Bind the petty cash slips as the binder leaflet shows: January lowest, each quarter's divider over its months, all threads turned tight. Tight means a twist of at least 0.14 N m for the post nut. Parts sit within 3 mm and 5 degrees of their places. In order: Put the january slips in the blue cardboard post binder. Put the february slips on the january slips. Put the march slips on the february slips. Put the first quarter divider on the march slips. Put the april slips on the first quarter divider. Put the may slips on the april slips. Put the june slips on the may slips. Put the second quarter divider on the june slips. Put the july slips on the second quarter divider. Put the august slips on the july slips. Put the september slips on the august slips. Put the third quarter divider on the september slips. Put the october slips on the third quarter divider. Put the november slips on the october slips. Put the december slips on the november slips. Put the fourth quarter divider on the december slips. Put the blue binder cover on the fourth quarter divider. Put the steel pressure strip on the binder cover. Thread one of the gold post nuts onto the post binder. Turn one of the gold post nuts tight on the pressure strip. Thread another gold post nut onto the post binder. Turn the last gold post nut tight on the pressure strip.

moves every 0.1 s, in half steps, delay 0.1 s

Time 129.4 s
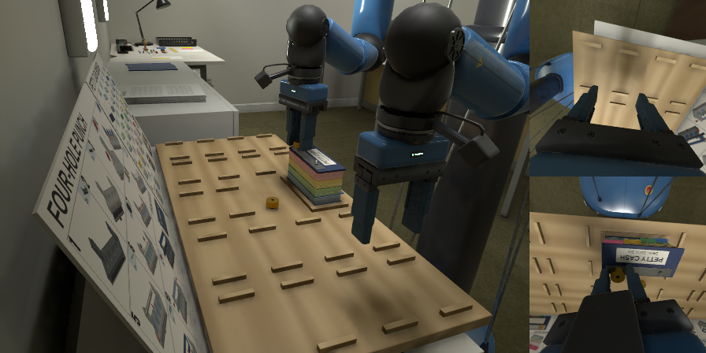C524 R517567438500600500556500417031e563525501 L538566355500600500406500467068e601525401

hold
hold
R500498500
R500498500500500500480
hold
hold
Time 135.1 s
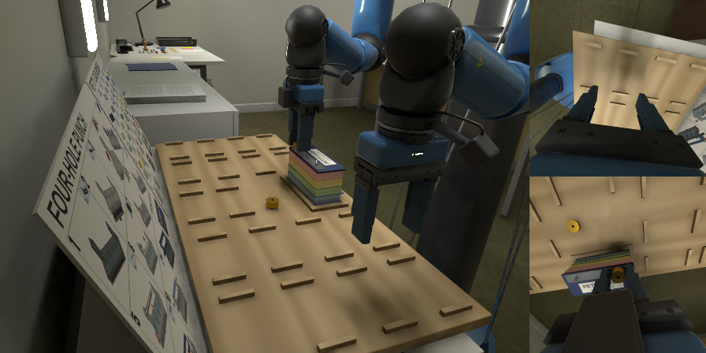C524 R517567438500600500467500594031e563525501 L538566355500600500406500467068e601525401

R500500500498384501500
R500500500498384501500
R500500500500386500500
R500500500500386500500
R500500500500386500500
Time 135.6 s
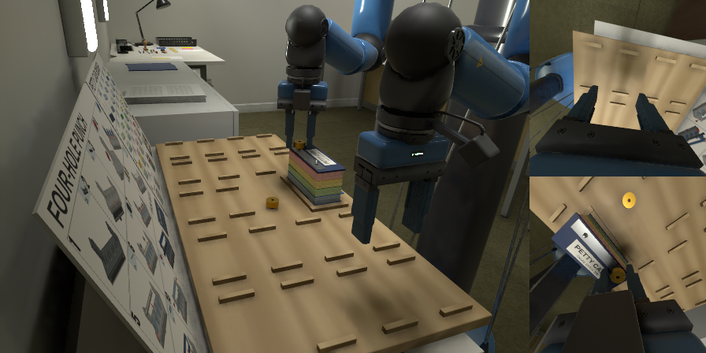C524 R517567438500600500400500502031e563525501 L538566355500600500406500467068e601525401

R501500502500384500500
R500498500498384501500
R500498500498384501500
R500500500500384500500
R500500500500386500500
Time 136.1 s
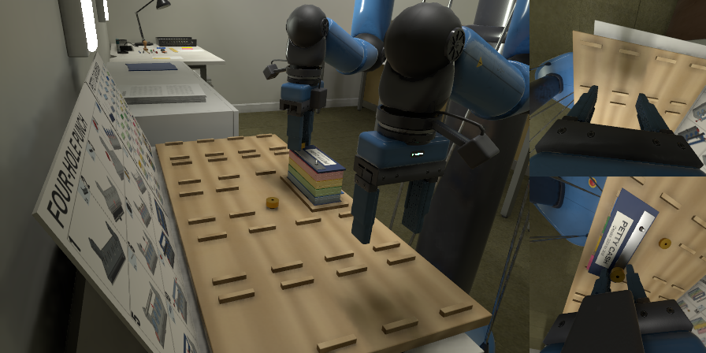C524 R517567438500600500454500411031e563525501 L538566355500600500406500467068e601525401

R500500500500386500500
R501500502500384500500
R500500500499388498500
R500500500499416498500
R500498500498446501500
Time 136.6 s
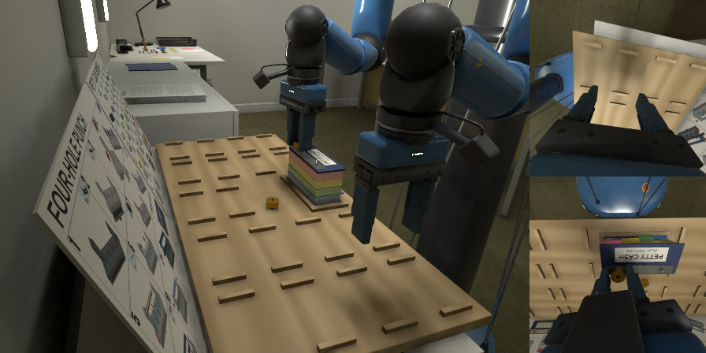C524 R517567438501600500555500417031e563525501 L538566355500600500406500467068e601525401

R500498500498472501500
R500500500500490500500
hold
hold
R502500499500502500481
hold
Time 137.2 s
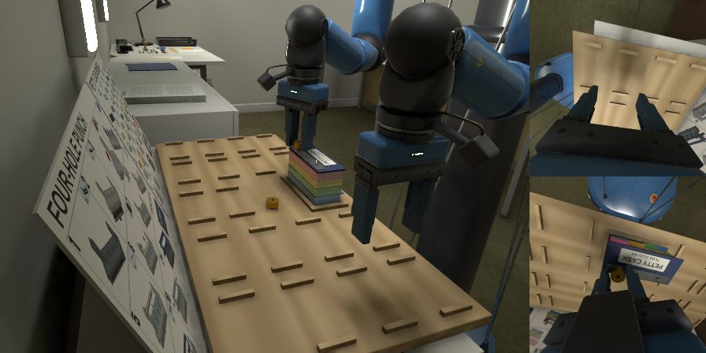C524 R517567438500600500570500428031e563525501 L538566355500600500406500467068e601525401

hold
hold
hold
hold
R501498502500508500500
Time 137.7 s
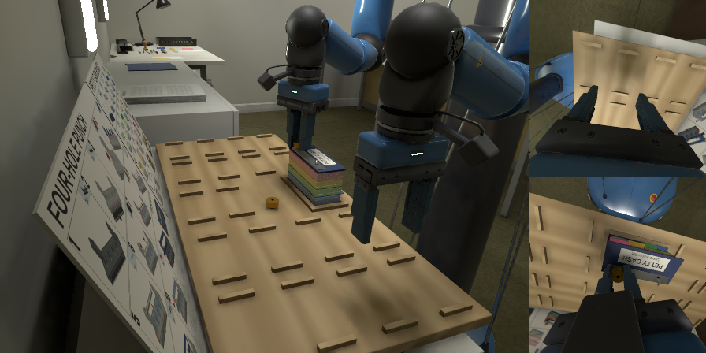C524 R517567438500600500569500428022e563525501 L538566355500600500406500467068e601525401

R501498502500548500500
R500500500500592500500
R500500500502612499500
R500498500502616499500
R500498500500616500500
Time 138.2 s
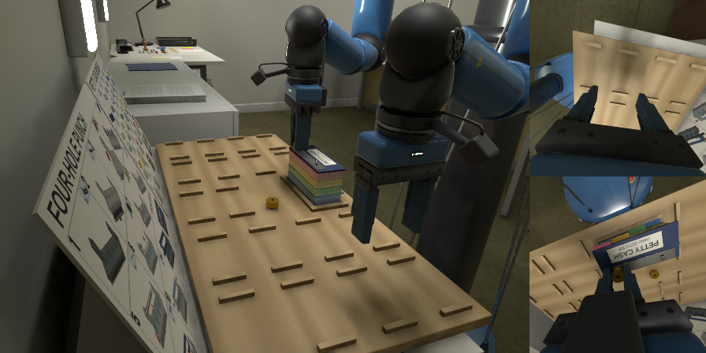C524 R517567438500600500506500400022e563525501 L538566356500600500406500467068e601525401

R502498499502614499500
R502498499502614499500
R502500499502614499500
R502500499502616499500
R502498499502616499500
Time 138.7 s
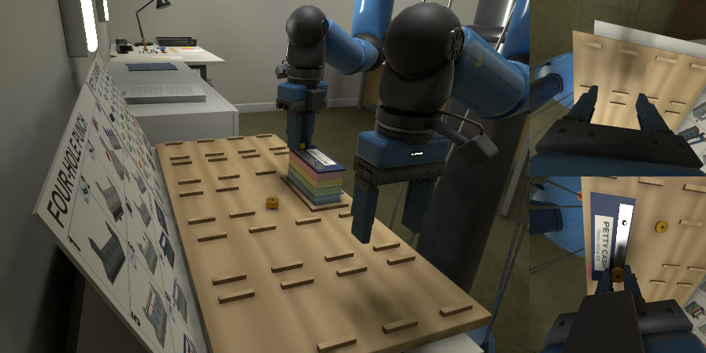C524 R517567438500600500414500449022e563525501 L538566356500600500406500467068e601525401

R502498499502616499500
R502500499502614499500
R500500500500614500500
R499498498500616500500
R499498498500616500500
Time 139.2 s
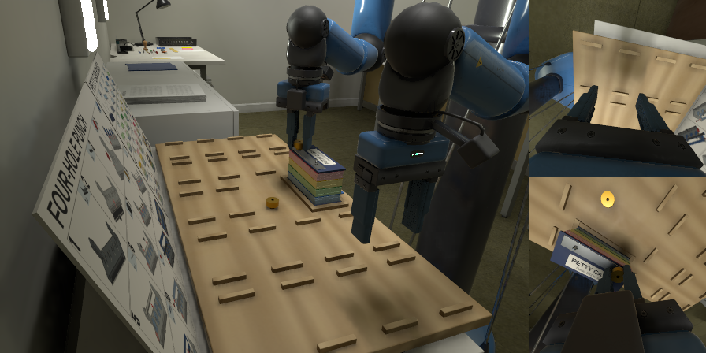C524 R517567438500600500416500555022e564525501 L538566356500600500406500466068e601525401

R499500498500616500500
R502498499499616498500
R500498500500616500500
R500498500500616500500
R500498500500614500500
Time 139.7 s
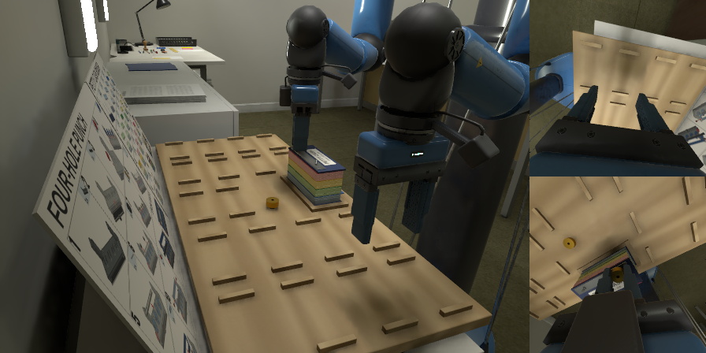C524 R517567438500600500512500599022e563525501 L538566355500600500406500466068e601525401

R500498500500614500500
R500498500500616500500
R501498502500616500500
R501498502502616499500
R501498502502614499500
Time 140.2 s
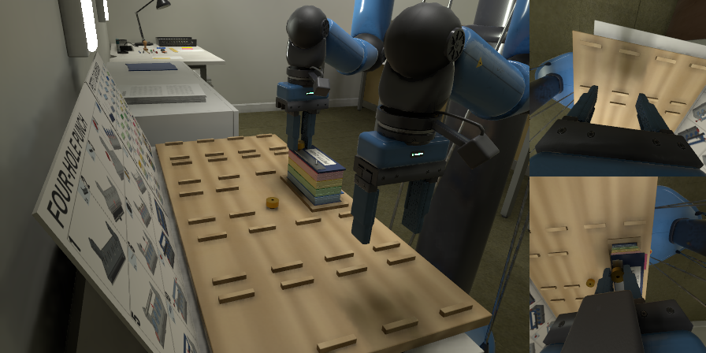C524 R517567438500600500590500543022e563525501 L538566355500600500406500466068e601525401

R501498502500610500500
R501498502500586500500
R501500502502556499500
R500498500500528500500
hold
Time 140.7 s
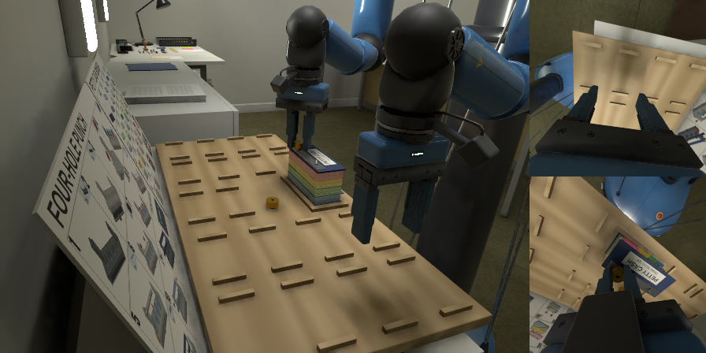C524 R517567438500600500590500457022e563525501 L538566355500600500406500467068e601525401

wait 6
R500496500500500500510
R500496500500500500509
hold
hold
hold
R501500502
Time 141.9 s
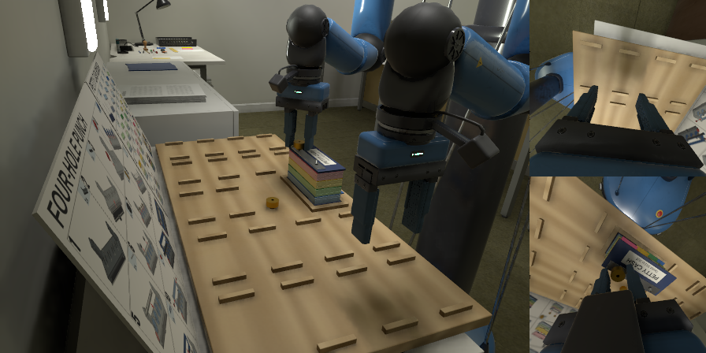C524 R517567438499600500590501456031e563525501 L538566355500600500406500467068e601525401

R501502502499474498500
R500500500499426498500
R500500500500396500500
R500500500500386500500
R501500502500384500500
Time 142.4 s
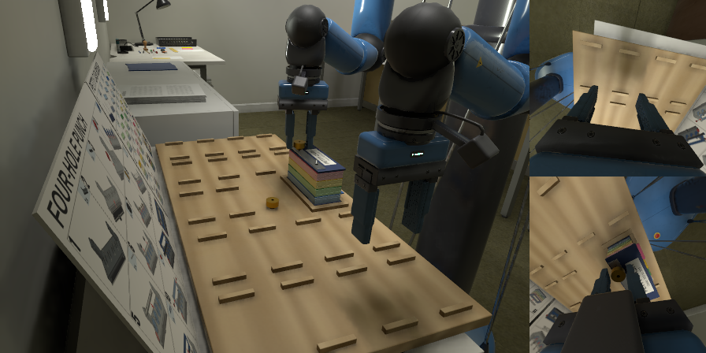C524 R517567438500600500599500513031e563525501 L538566355500600500406500467068e601525401

R500498500500386500500
R500500500500384500500
R500500500500384500500
R501500502498386501500
R502498499497384500500
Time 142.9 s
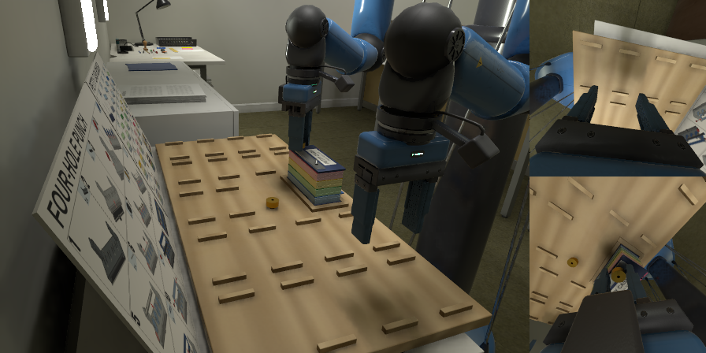C524 R517567438500600500533500595031e563525501 L538566355500600500406500467068e601525401

R502500499500384500500
R500500500500386500500
R500500500500386500500
R500498500500384500500
R500498500500384500500
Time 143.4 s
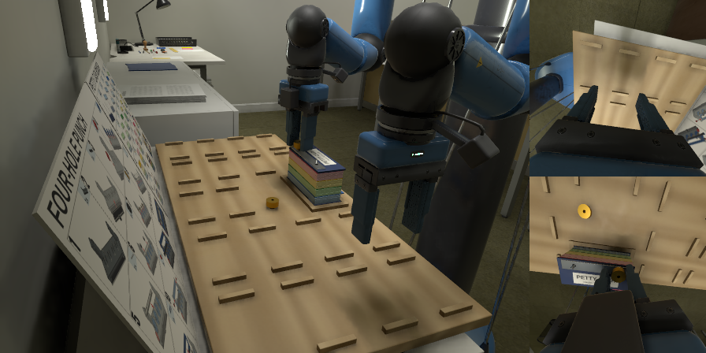C524 R517567438500600500430500571031e563525501 L538566355500600500406500467068e601525401

R500500500500386500500
R500500500500384500500
R500500500500384500500
R500500500498384501500
R500500500497386500500
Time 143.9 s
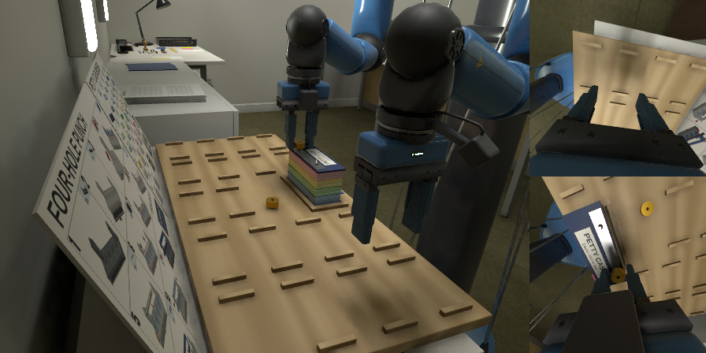C524 R517567438500600500405500469031e563525501 L538566355500600500406500467068e601525401

R501500502500386500500
R500498500500384500500
R500498500500384500500
R500500500500384500500
R500500500500384500500
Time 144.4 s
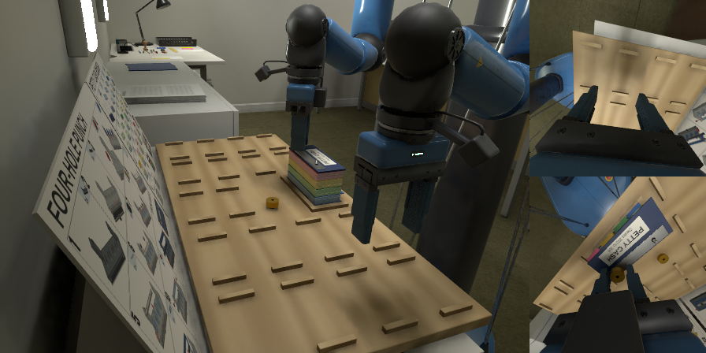C524 R517567438500600500474500403031e563525501 L538566355500600500406500467068e601525401

R500500500498386501500
R501500502497402500500
R501500502500430500500
R500498500500458500500
hold
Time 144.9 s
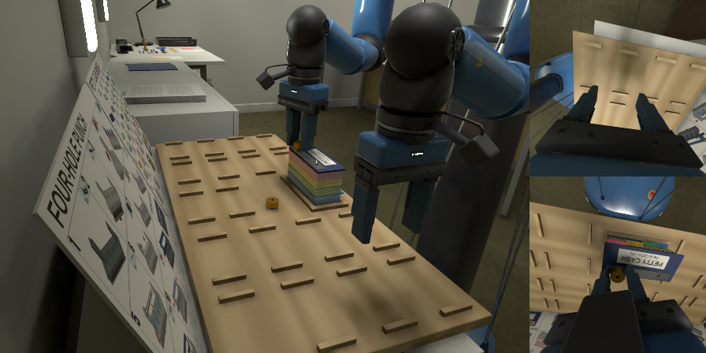C524 R518567438500600500567500425031e563525501 L538566355500600500406500467068e601525401

hold
R500500500500500500500
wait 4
R500502500
hold
hold
hold
R500498500500500500480
hold
hold
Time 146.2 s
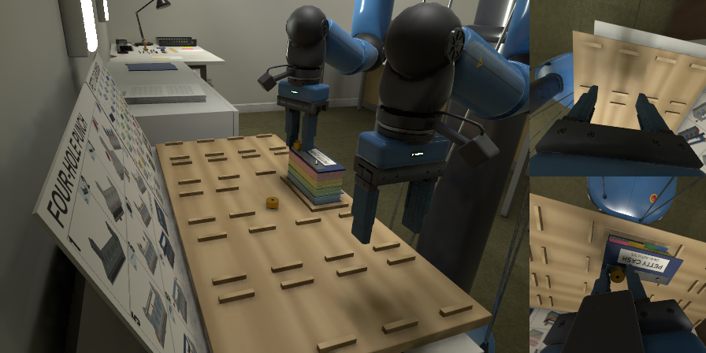C524 R517567438500600500569500428031e563525501 L538566355500600500406500467068e601525401

hold
hold
hold
R500500500500526500500
R500500500500574500500
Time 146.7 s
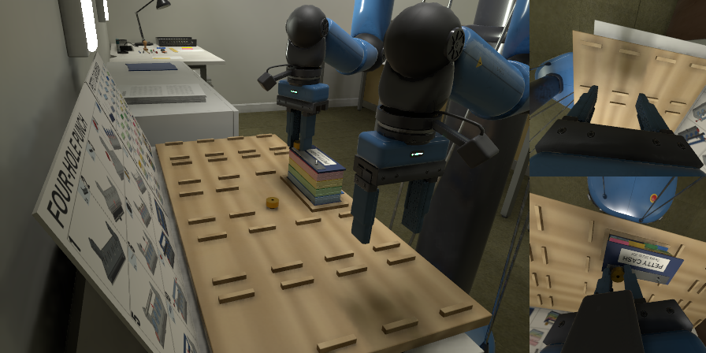C524 R517567438500600500569500428024e563525501 L538566356500600500406500467068e601525401

R500500500500606500500
R500500500500614500500
R502500499502614499500
R502500499502614499500
R502500499500616500500
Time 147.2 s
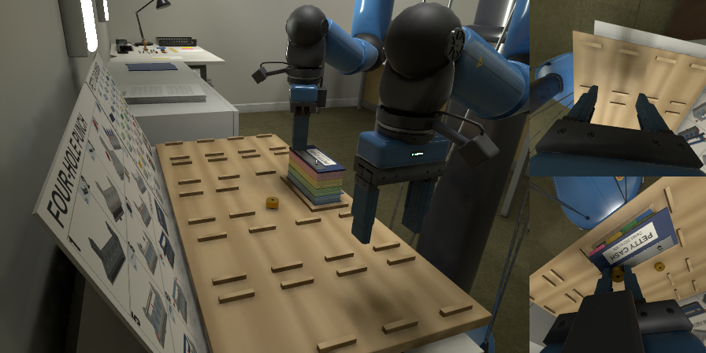C524 R517567438500600500485500401024e563525501 L538566356500600500406500467068e601525401

R502500499502616499500
R502500499502616499500
R502500499502616499500
R500500500502614499500
R500500500502616499500
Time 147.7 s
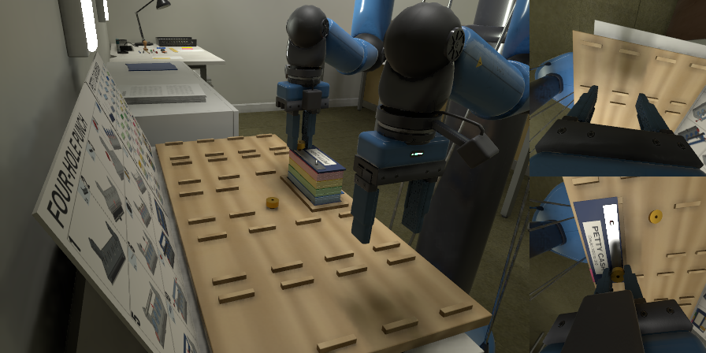C524 R517567438500600500405500470024e564525501 L538566356500600500406500467068e601525401

R502500499502616499500
R502500499500614500500
R499500498500614500500
R499500498500616500500
R500500500500616500500
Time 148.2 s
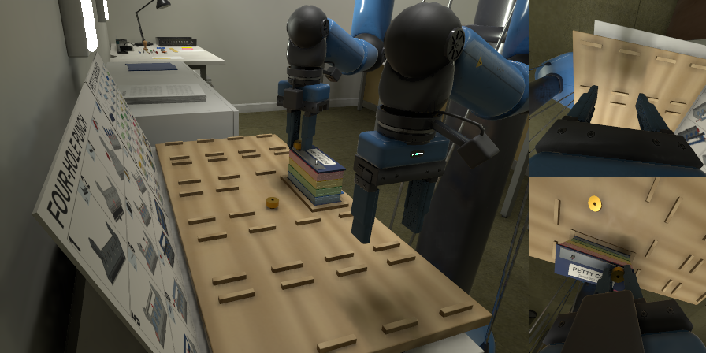C524 R517567438500600500430500571024e563525501 L538566356500600500406500467068e601525401

R500500500500616500500
R500500500500614500500
R500500500500614500500
R500500500502616499500
R500500500502616499500
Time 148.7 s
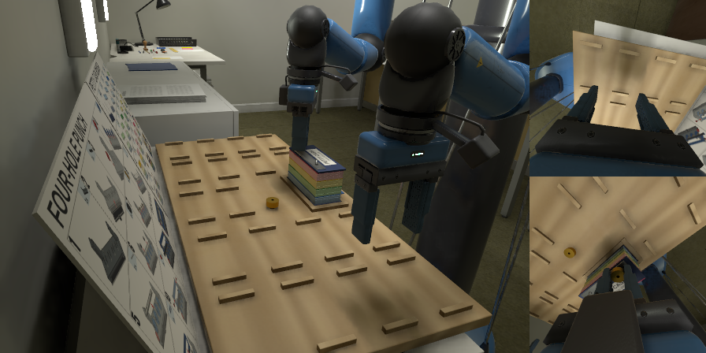C524 R518567438500600500533500594024e564525501 L538566355500600500406500466068e601525401

R500500500500616500500
R500500500500614500500
R500500500502614499500
R500500500502616499500
R500500500500600500500
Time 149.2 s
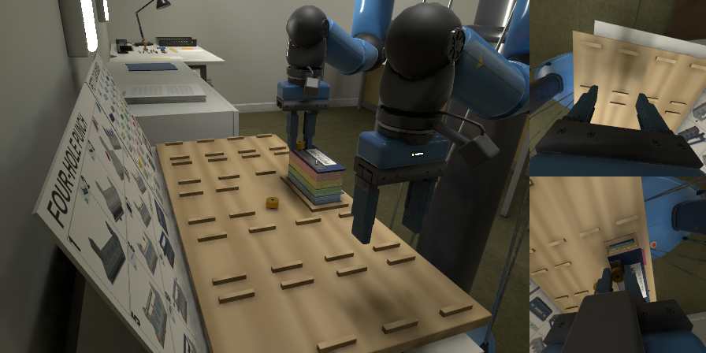C524 R517567438500600500597500524024e563525501 L538566355500600500406500467068e601525401

R500500500500570500500
R500500500500542500500
hold
hold
hold
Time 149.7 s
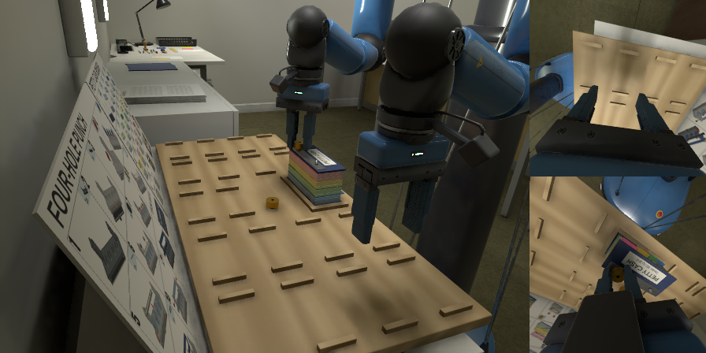C524 R517567438499600500590500456024e563525501 L538566355500600500406500467068e601525401

R500500500500500500510
R500500500500500500507
hold
hold
R500500500499474498500
R500500500499430498500
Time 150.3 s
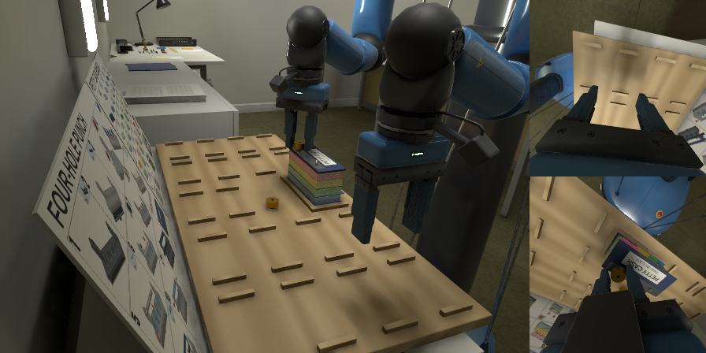C524 R517567438499600500590500456031e563525501 L538566355500600500406500467068e601525401

R500500500500400500500
R501498502500390500500
R501498502500388500500
R500500500500388500500
R500500500500388500500
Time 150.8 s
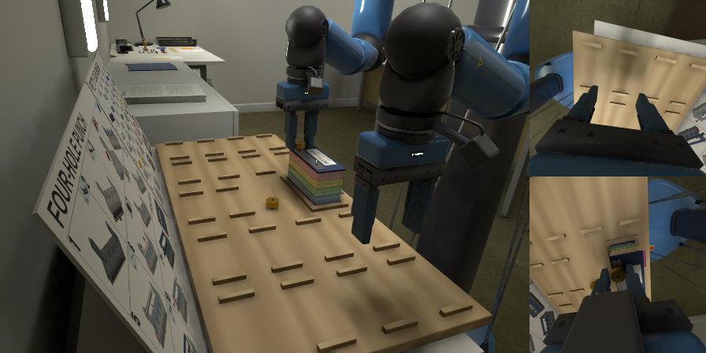C524 R517567438500600500591500542031e563525501 L538566355500600500406500467068e601525401

R500500500498388501500
R500500500497390500500
R500500500500390500500
R500500500500388500500
R502500499500388500500
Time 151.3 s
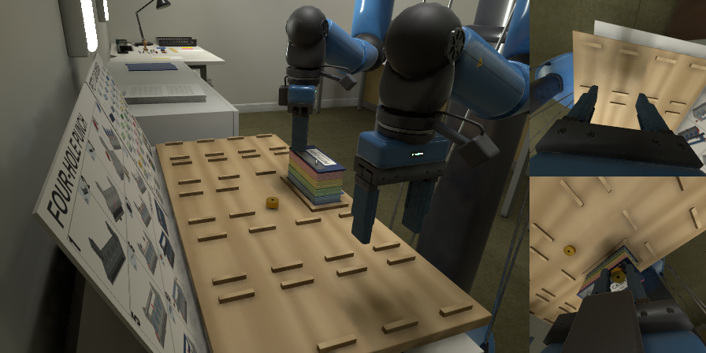C524 R517567438500600500506500600031e564525501 L538566355500600500406500467068e601525401

R500498500500390500500
R500498500500390500500
R500500500500388500500
R500500500500388500500
R500500500500390500500
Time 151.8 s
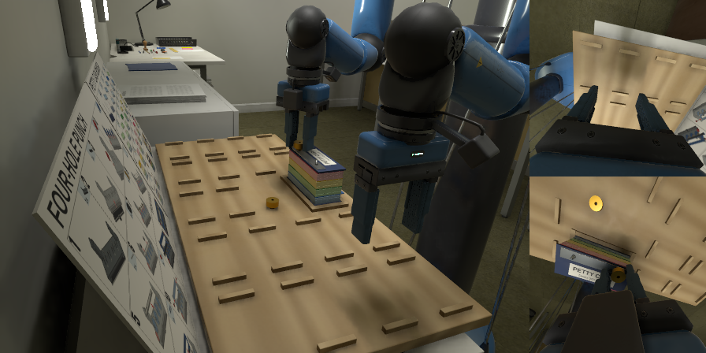C524 R517567438500600500415500553031e563525501 L538566355500600500406500467068e601525401

R500500500500390500500
R500500500499388498500
R500498500497388500500
R501498502498388501500
R501500502500390500500
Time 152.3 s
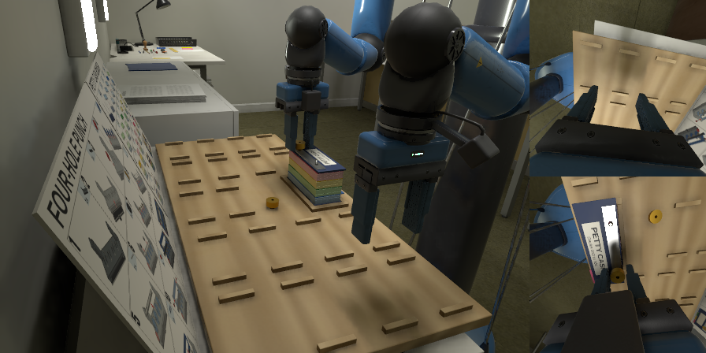C524 R517567438501600500408501461031e563525501 L538566355500600500406500467068e601525401

R500500500500404500500
R500500500498430501500
R500500500500460500500
R500500500500484500500
hold
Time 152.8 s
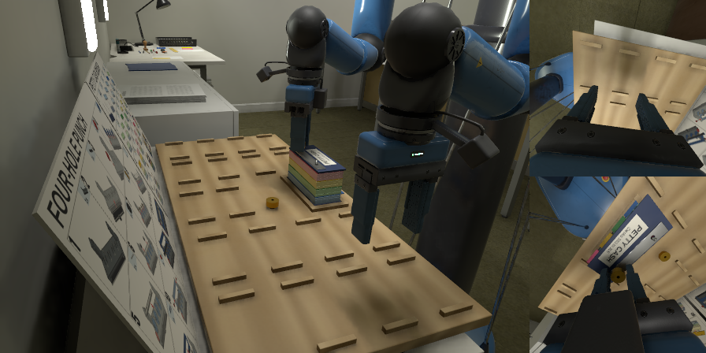C524 R518567438500600500471500404031e563525501 L538566355500600500406500467068e601525401

hold
hold
R500500500500500500481
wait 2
R500498500
hold
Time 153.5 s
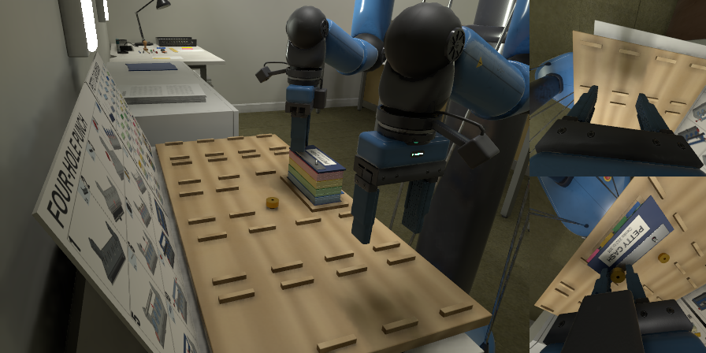C524 R517567438500600500472500404024e563525501 L538566355500600500406500467068e601525401

hold
R500498500500524500500
R500498500500568500500
R500498500500598500500
R500498500502606499500
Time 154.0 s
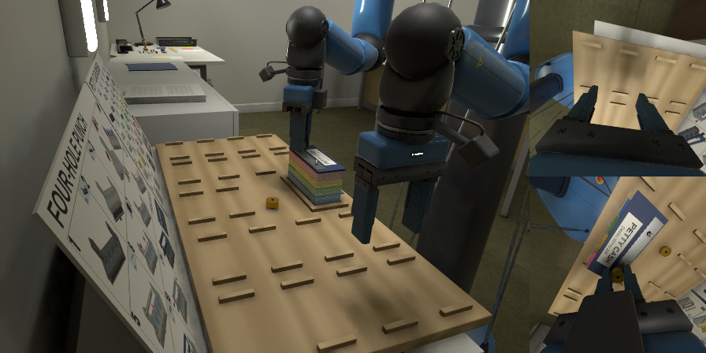C524 R517567438500600500450500414023e564525501 L538566355500600500406500467068e601525401

R500498500502608499500
R500498500500608500500
R500498500500606500500
R500498500502606499500
R500498500502608499500
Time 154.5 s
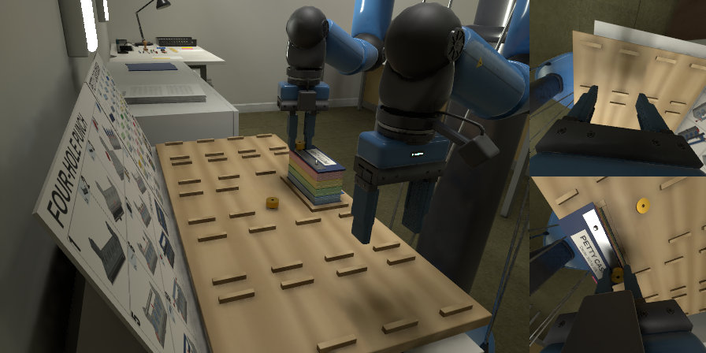C524 R517567438500600499400500498023e564525502 L538566355500600500406500467068e601525401

R500498500502608499500
R500498500500608500500
R500498500500608500500
R500498500500606500500
R500498500500606500500
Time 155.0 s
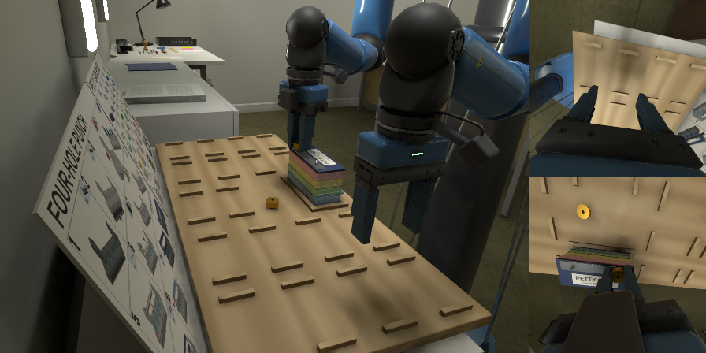C524 R517567438500600500448500585023e563525501 L538566355500600500406500467068e601525401

R500498500500608500500
R500498500502608499500
R500498500502608499500
R500498500500608500500
R500498500501608502500
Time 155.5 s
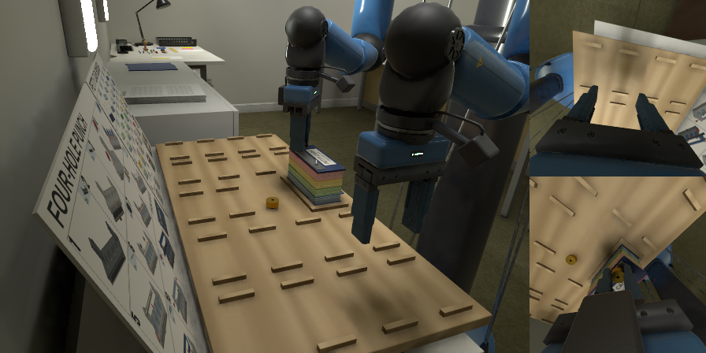C524 R517567438500600500537500593023e563525501 L538566355500600500406500467068e601525401

R500498500502608499500
R502500499500596500500
R500500500500568500500
R500500500500542500500
R500500500500520500500
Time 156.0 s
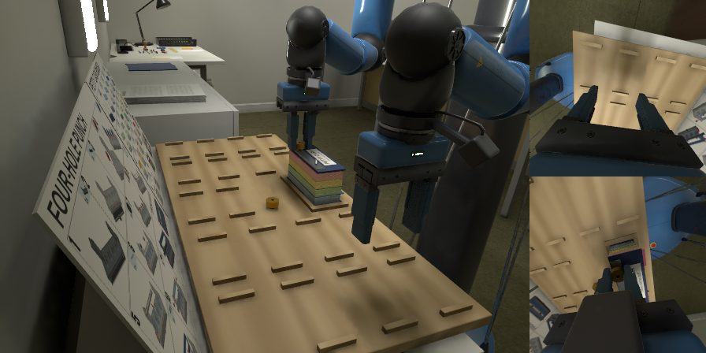C524 R517567438500600500597500525023e563525501 L538566355500600500406500466068e601525401

hold
hold
R500500500500542500500
R500500500500576500500
R501500502502572499500
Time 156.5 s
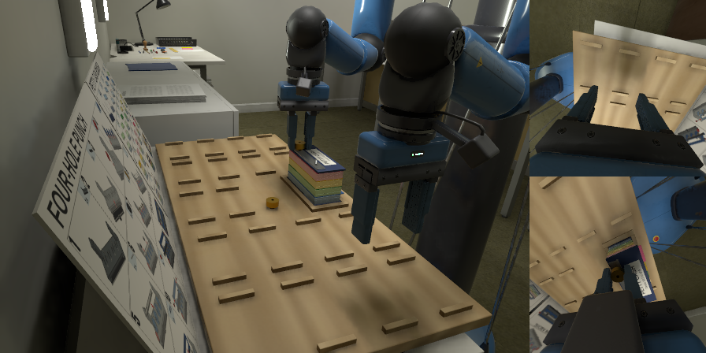C524 R517567438500600500600500500024e563525501 L538566355500600500406500467068e601525401

R501500502502552499500
R500500500500526500500
R500498500500508500500
hold
hold
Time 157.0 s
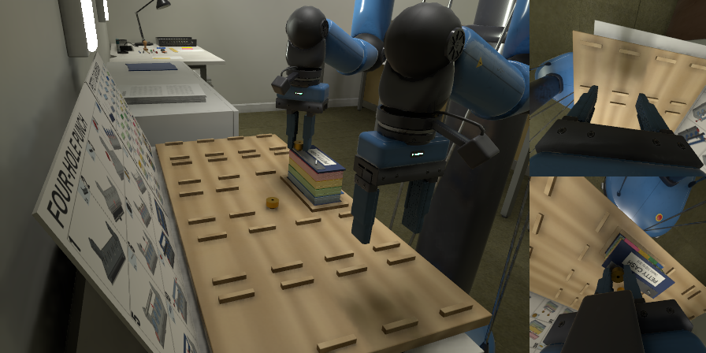C524 R517567438500600500592500461022e563525501 L538566355500600500406500467068e601525401

R500498500500500500519
hold
hold
hold
hold
hold
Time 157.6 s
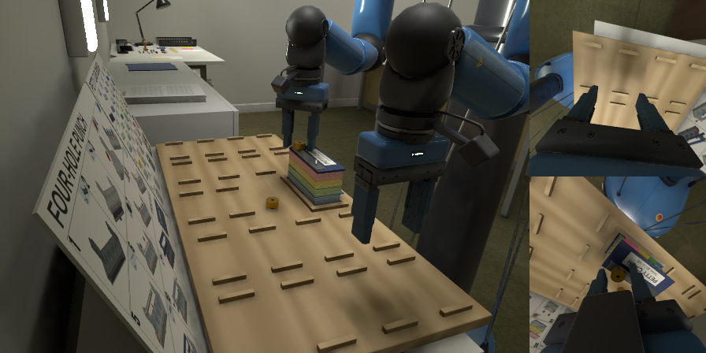C524 R517567438500600500592500461041e563525501 L538566355500600500406500467068e601525401

R500498500500486500500
R500490500500462500500
R498484494500434500500
R493482485500408500500
R487480474500394500500
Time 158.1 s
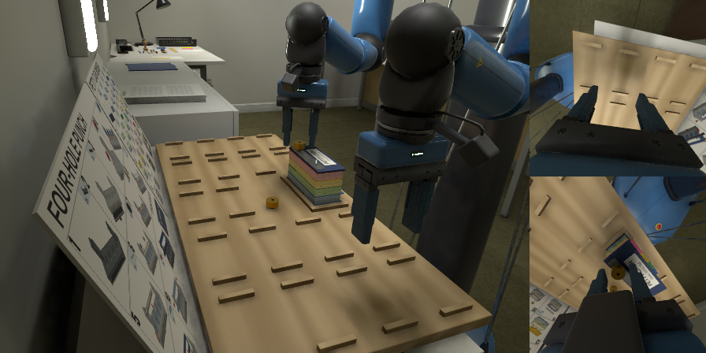C524 R517566438500600500598500481041e563525500 L538566355500600500406500467068e601525401

R481480464500388500500
R477486455499388498500
R473492447499390498500
R472498443498390501500
R471500441498388501500
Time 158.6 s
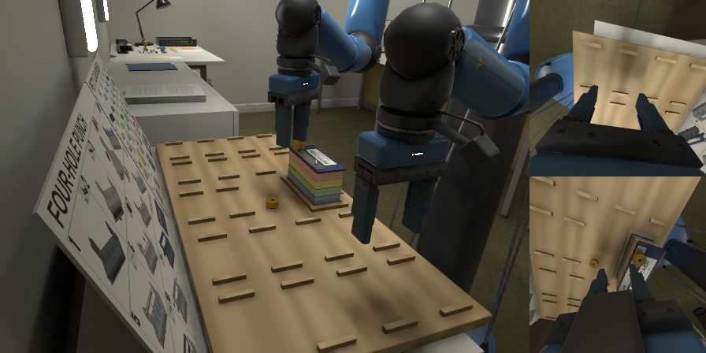C524 R511561427501600500559500580041e555524490 L538566355500600500406500467068e601525401

R474502444500388500500
R477510452500390500500
R483526465497390500500
R489546480497390500500
R497552492498390501500
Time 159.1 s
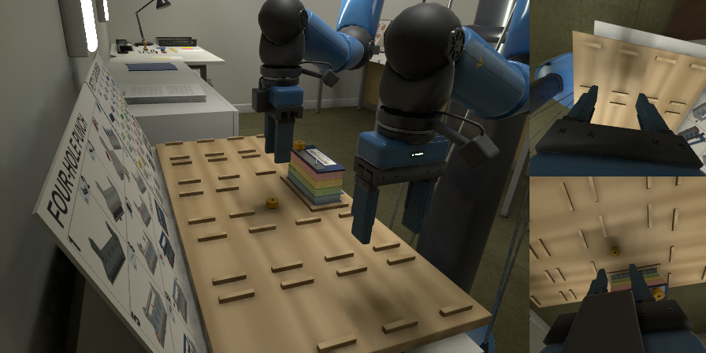C524 R505563414500600501468500595041e548520478 L538566355500600500406500467068e601525401

R499546498498390501500
R500538500500388500500
R500530500500388500500
R500522500498400501500
R500516500497422500500
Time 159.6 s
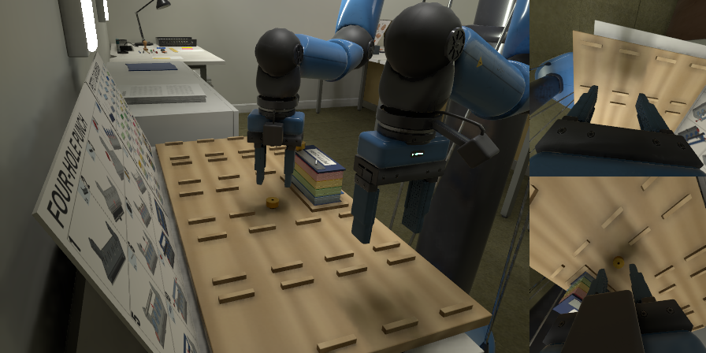C524 R504577412500600501400500507041e548520478 L538566355500600500406500467068e601525401

R501510502500450500500
R500502500500478500500
hold
hold
R500500500
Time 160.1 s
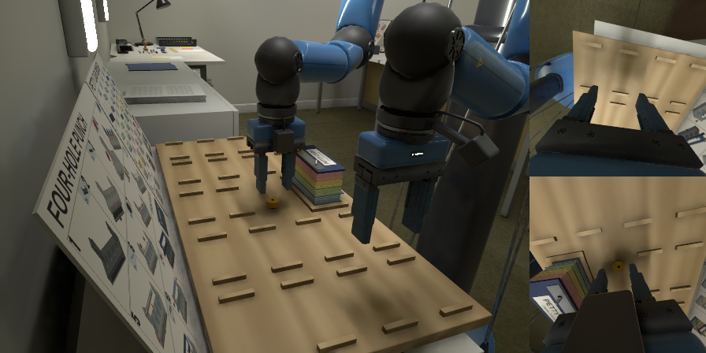C524 R504579412500600500406500466041e548520478 L538566355500600500406500467068e601525401

R500508500
R500520500
R500528500
R499532498
R499528498
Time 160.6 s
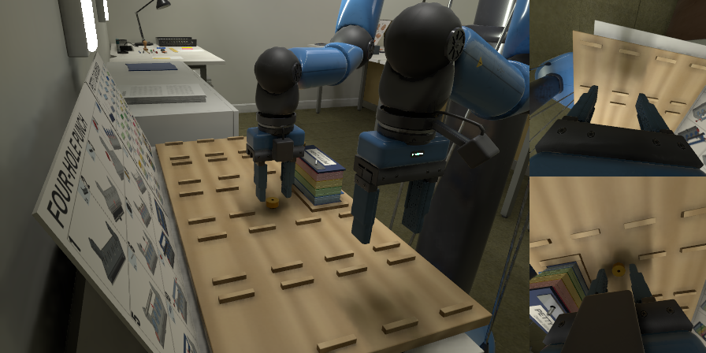C524 R504584412500600500406500466041e548520478 L538566355500600500406500467068e601525401

R500520500
R501512502
hold
hold
hold
R500498500500500500474
